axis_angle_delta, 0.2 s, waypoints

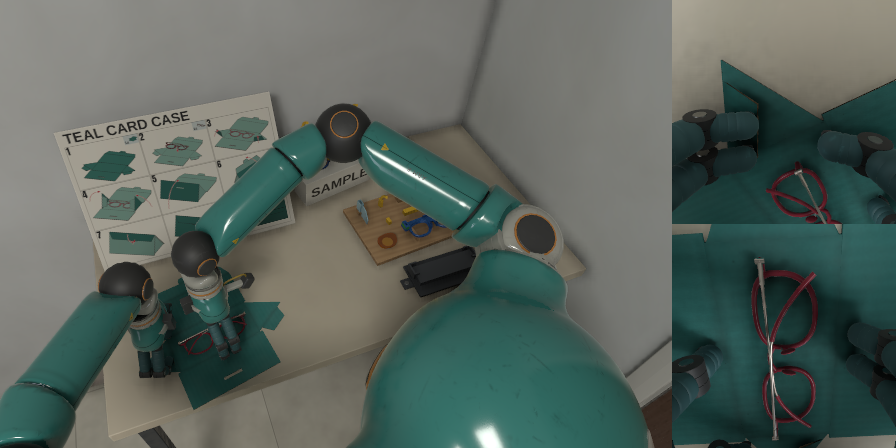R 478 80 17, 0 1 -100, -93 37 1, 83, tips 0 -50 145, 12 49 146, -12 50 146. L 527 167 11, 3 -4 -100, 63 -78 5, 35, tips 0 29 130, 12 -22 129, -12 -24 129. Base. Camera 53 318 852, 37 -54 -76, -80 -60 3

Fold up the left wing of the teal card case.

right position: 0.0 0.0 -1.4; rotation: 0.34 0.77 0.53 1.0; gripper: 8.7; thumb: 0.0 -0.2 0.0; index: 0.0 0.3 0.1; middle: 0.0 -0.1 0.0
left position: 0.2 0.0 -0.7; rotation: -0.95 0.29 0.12 0.1; gripper: 4.0; thumb: 0.0 0.1 0.0; index: 0.0 -0.7 0.3; middle: 0.0 -0.5 0.1
base: -0.1 0.0 0.0
